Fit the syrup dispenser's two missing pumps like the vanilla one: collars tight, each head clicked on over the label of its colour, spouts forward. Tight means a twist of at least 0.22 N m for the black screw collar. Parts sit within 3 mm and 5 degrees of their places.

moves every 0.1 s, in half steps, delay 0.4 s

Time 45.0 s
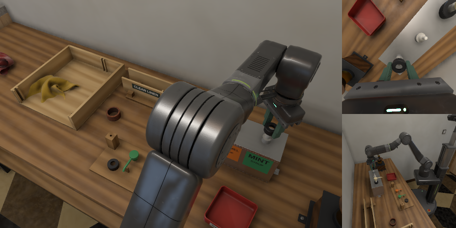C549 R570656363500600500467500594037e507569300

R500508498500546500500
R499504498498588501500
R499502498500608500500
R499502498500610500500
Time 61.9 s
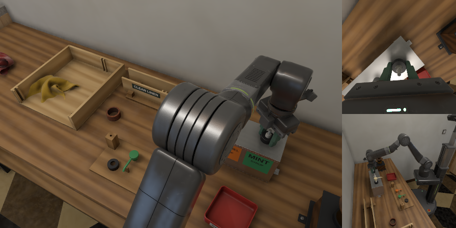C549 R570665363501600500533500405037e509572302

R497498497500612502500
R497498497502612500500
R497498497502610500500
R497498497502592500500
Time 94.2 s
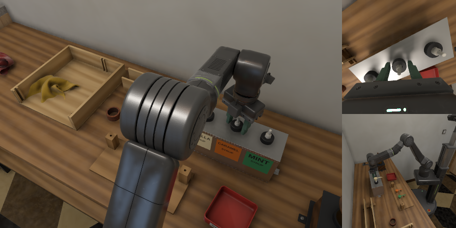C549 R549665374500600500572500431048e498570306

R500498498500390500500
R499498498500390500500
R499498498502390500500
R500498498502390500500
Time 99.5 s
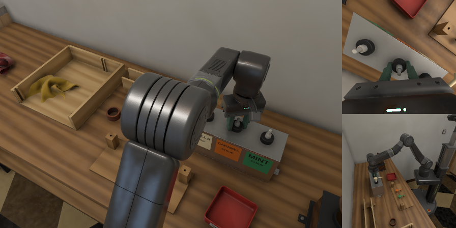C549 R549665374500600500401500486037e498570306

R499498498500492500500
R499498498500456500500
R500498498500416500500
R500498498500400500500
R499498498500396500500
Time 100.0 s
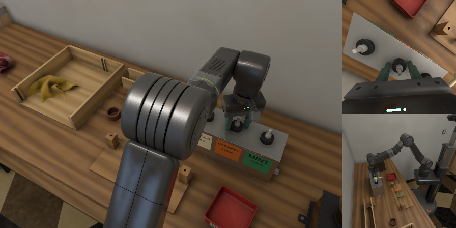C549 R549665374500600500401500486048e498570306

R499498498500396500500
R500498498502396500500
R500498498500396500500
R499498496500396500500
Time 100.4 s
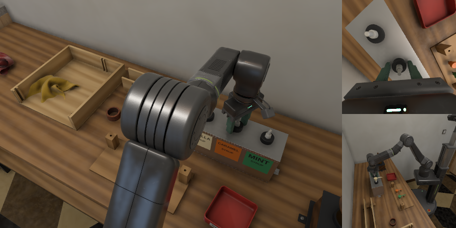C549 R549665374500600500421500438048e498570306

R499498498500396500500
R500498498500396500500
R500498498500394500500
R499498498500396500500
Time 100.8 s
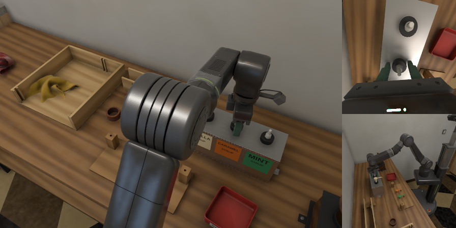C549 R549665374500600500489500401048e498570306

R499498498500396500500
R499498498500396500500
R501498496500396500500
R501498496500396500500
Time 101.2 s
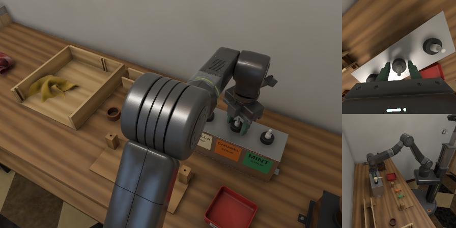C549 R549665374500600500563500423048e498570306

R500498498500396500500
R499500498500396500500
R499500498500396500500
R500498498500396500500
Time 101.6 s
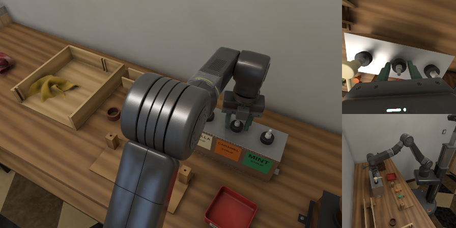C549 R549665374500600500600500490048e498570306

R500498498502394500500
R499498498502402500500
R499498498500440498500
hold
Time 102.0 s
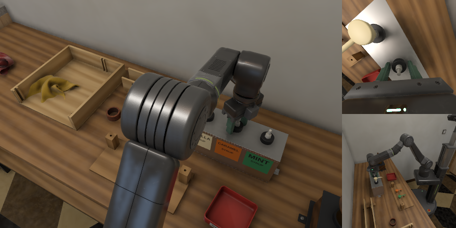C549 R549665374500600499577500564048e498570306

R500498498500498500500
R500498498500500500484
hold
hold
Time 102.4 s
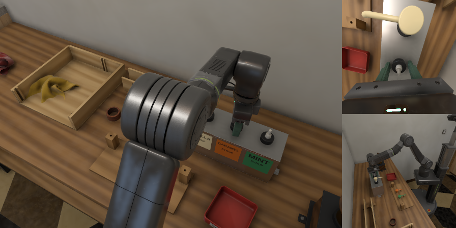C549 R549665374500600500522500598048e498570306

hold
hold
hold
R500498498502508500493
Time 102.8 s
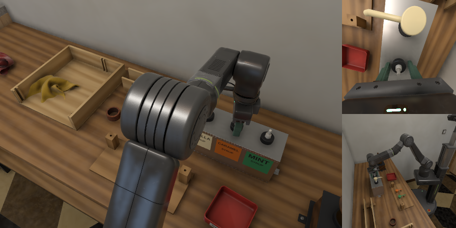C549 R549665374500600500520500598048e498570306

R500498498502544500504
R500498498502586500500
R500498498502604500500
R500498498502606500500
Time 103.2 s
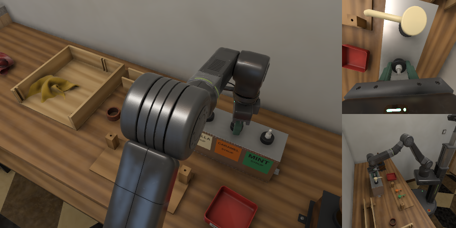C549 R549665374500600499521500598037e498570306

R500498498502606500500
R500498498500608500500
R499498498500608500500
R499498498500606500500
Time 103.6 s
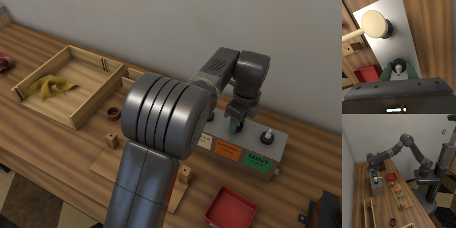C549 R549666374500600499575500567037e498570306

R499498498500606500500
R500498498500608500500
R500498498500608500500
R499498498500608500500
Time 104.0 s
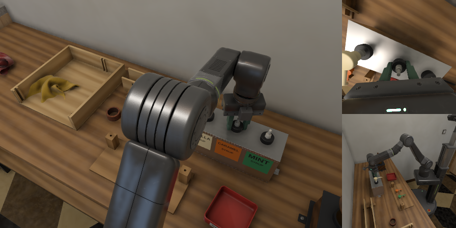C549 R549666374500600500600500492037e498570306

R499498498500608500500
R499498498500606500500
R499498498500606500500
R499498498500608500500
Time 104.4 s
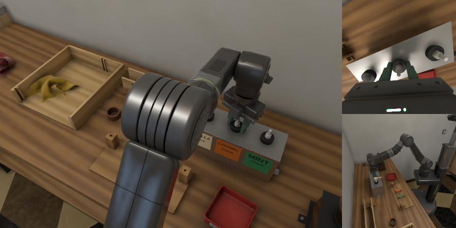C549 R549666374500600500562500422037e498570306

R499498498500608500500
R499498498500602500500
R499498498500582500500
R499498498500560500500
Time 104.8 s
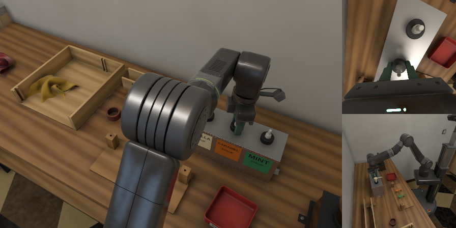C549 R549666374500600500486500401037e498570306

R499498498500550500500
R499498498500544500500
R500498498500530500500
hold
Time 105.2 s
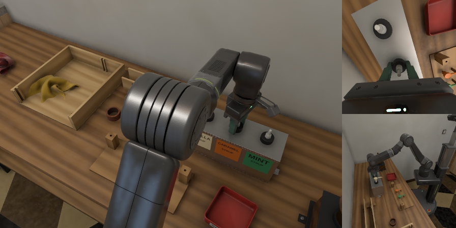C549 R549666374500600500427500432037e498570306

hold
R500498498500514500500
R500498498500526500500
R499498498500520500500
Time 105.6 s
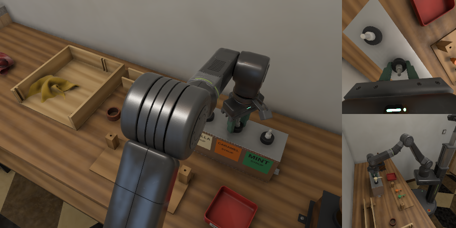C549 R549666374500600500412500452037e498570306

hold
hold
R498498500502504500515
hold
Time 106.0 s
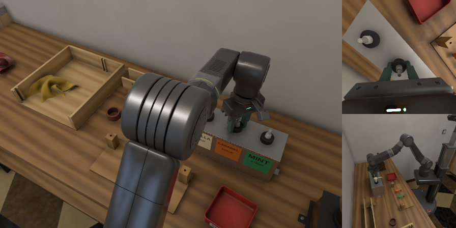C549 R549666374500600500408500461037e498570306

hold
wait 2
R500498498500502500500
R501494496
R501478496
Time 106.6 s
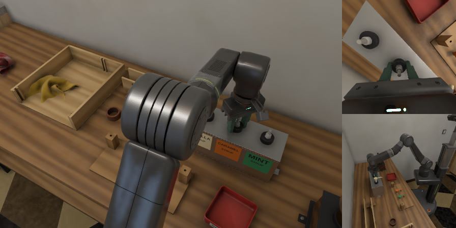C549 R549666374500600500407500463038e498570306

R499456498500498500500
R499430498500482500503
R495412497500464500500
R481408495500452500500
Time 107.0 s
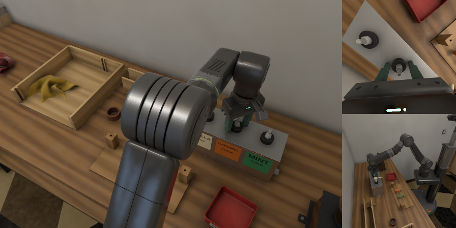C549 R549666374500600500407500464052e498570306

R461420493500446500500
R432452490500444500500
R413486487500444500500
R402512487500442500500
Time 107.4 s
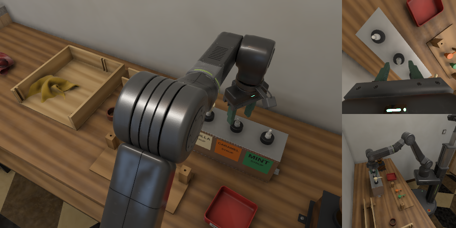C549 R549652374500600500413500452052e496566303

R403526485500442500500
R403532485500442502500
R403530485500442502500
R402530487500442500500
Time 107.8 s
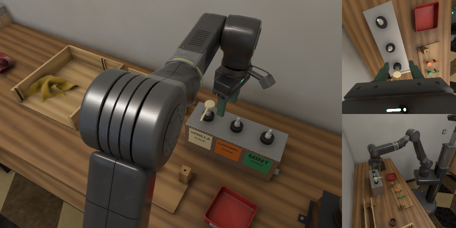C549 R535641373500600500440500420055e488559296

R403530485500442500500
R403530485500442500500
R403530485500442500500
R403534485500440502500
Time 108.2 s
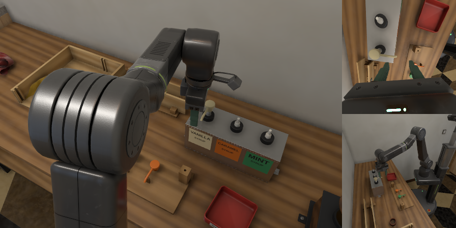C549 R514648370500600500481500402055e478555292

R407538486500440502500
R414548488500442502500
R425562488502442500500
R443578490502442500500
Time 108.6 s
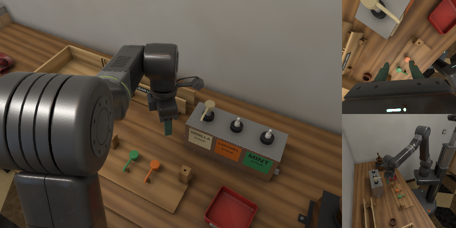C549 R492655368501600500526500403055e469552289

R461584493500446502500
R481572495500458502500
R493554496500472500500
R499532498500486500500
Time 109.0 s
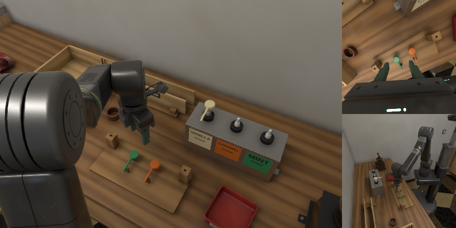C549 R473666366501600500566500425055e462553291

R500516498
R500504498502500500500
hold
R500498498500500500500
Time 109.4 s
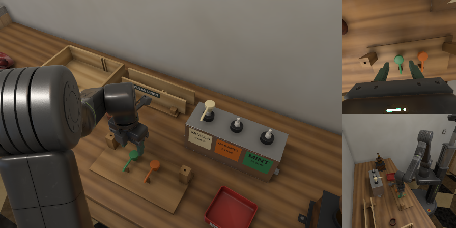C549 R468682365500600500586500450055e458558299

hold
R500500498
R502510499
R502522499500498500500
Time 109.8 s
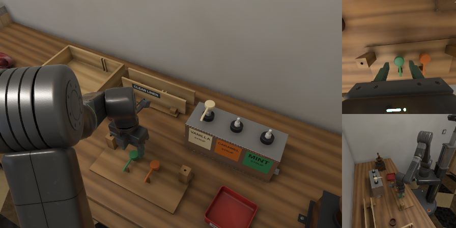C549 R467684365500600500587500452055e458559300

R502528500
R500526498
R500518498
R500510498
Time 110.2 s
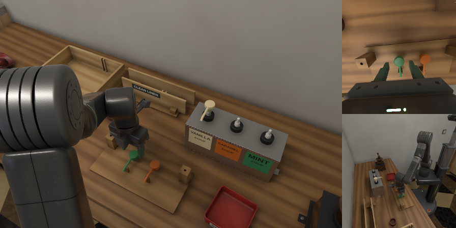C549 R468685365500600500587500452055e458560301

R500504498
hold
R500498498500500500465
hold
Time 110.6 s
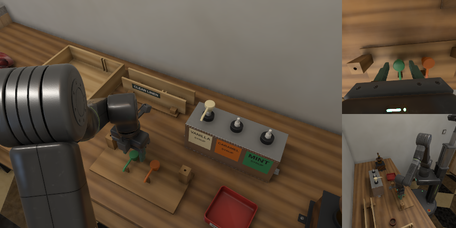C549 R468691365500600500588500452055e458563305

hold
hold
hold
hold
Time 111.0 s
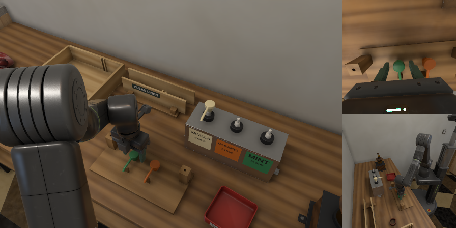C549 R468691365500600500588500452055e458563305

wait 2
R500480498
R500456498
R505428497
R513410497
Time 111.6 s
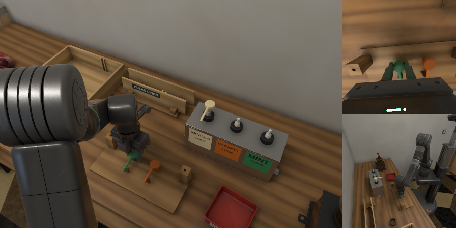C549 R468691365500600499588500452029e458563305

R528404496
R544406498
R560416498
R574430499
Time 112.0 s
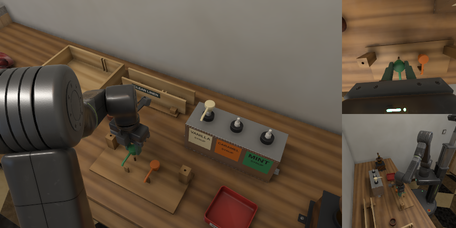C549 R469680365500600500588500452029e459559300

R585446498
R594456496
R599466497
R601474497
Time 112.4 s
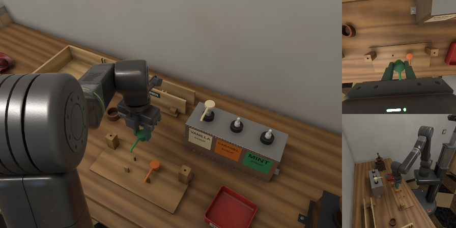C549 R479661365500600500588500452029e464552289

R601478497500498500500
R601478497
R602476495500500498500
R602476495
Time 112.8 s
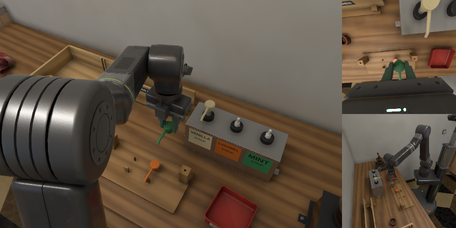C549 R500652365500600499588500452029e471551287

R602478495
R601476497
R601476497
R600476495
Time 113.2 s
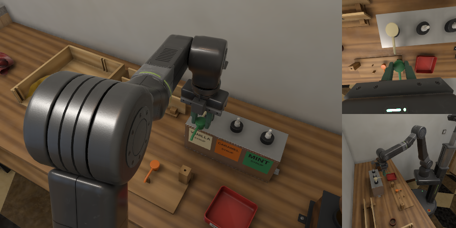C549 R523647364500600500588500453029e480553289

R600476495
R597478497
R589492497
R575508497
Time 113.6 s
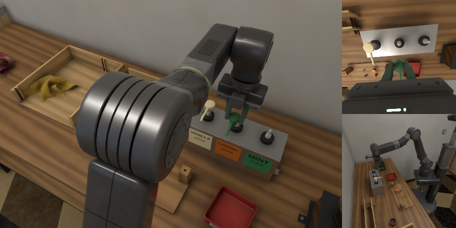C549 R545642364500600499588500453029e490557292

R548526497
R521536497
R505530497
R500516500
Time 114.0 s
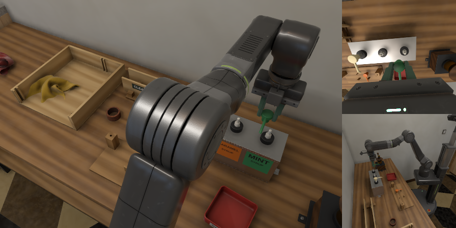C549 R566640363500600499588500453029e502564297

hold
hold
hold
R497512497
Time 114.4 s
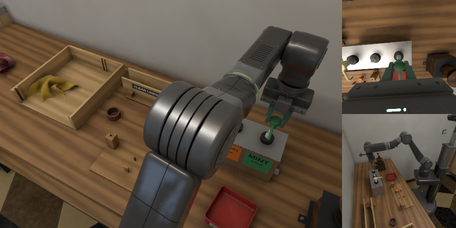C549 R571646363500600500588500453029e506568299

R497526497
R497528497
R499522498
R499520498
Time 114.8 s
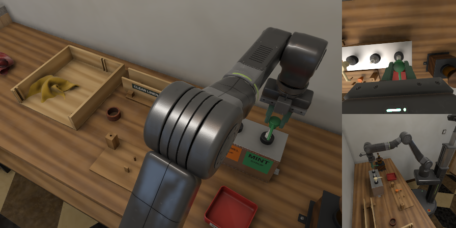C549 R571647363500600500588500453029e506568299

R499524498
R498530500
R498532500
R498530500
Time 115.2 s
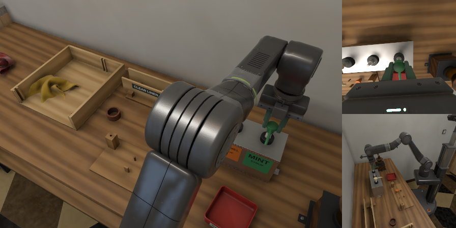C549 R570652363500600500588500453029e507569300

R498528500
R499518498
R499508498
R499502498
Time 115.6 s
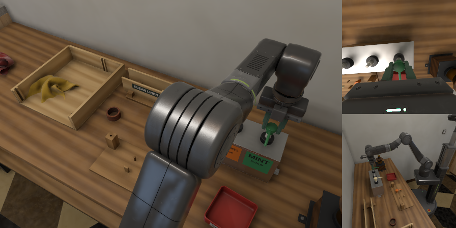C549 R570653363501600500588499453029e507569300

R498496500
hold
hold
hold
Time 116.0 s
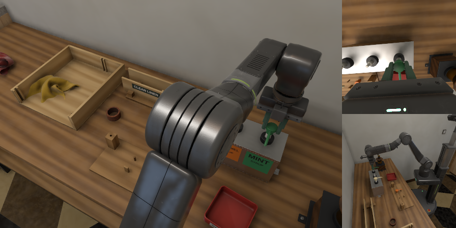C549 R570653363500600500588500453029e507569300

R499496498502500500519
hold
hold
hold
hold
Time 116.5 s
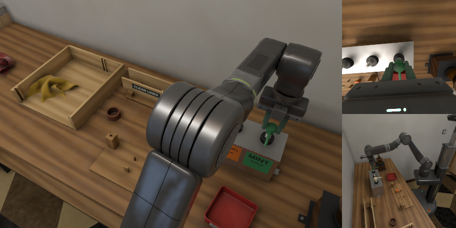C549 R570653363500600499588500453029e507569300

hold
R499488498500500500506
R499468498
R492448498
R478438497
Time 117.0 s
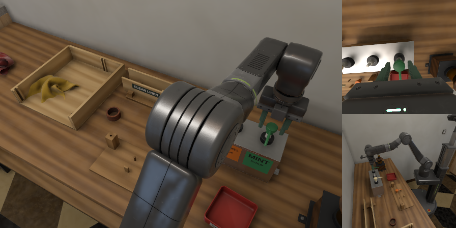C549 R570653363500600500588500453048e507569300

R456450494
R428484491
R410514489
R404530489
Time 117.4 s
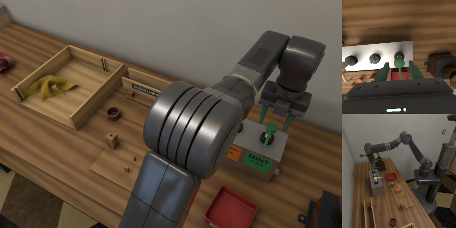C549 R570647363500600500588500453054e506568299

R402536489
R400536488
R400536487
R402536487500502500500
